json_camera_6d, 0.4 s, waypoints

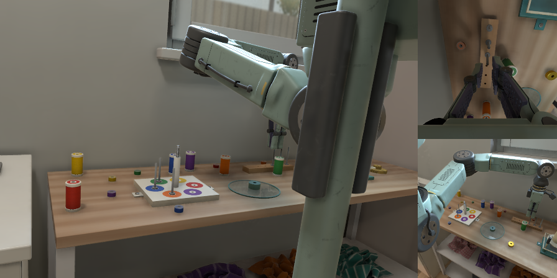R 208 12 1060, -8 98 18, 53 20 -82, 17. Base. Camera 280, 9 -98 -18
{"arm": {"position": [0.208, 0.012, 1.060], "rotation": [0.842, -0.030, 0.539, 0.533, 0.197, -0.822], "gripper": 0.017}, "base": [0.000, 0.000, 0.000]}

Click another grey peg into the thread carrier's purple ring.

{"arm": {"position": [0.206, 0.044, 1.066], "rotation": [0.843, -0.030, 0.538, 0.532, 0.197, -0.823], "gripper": 0.017}, "base": [0.000, 0.000, 0.000]}
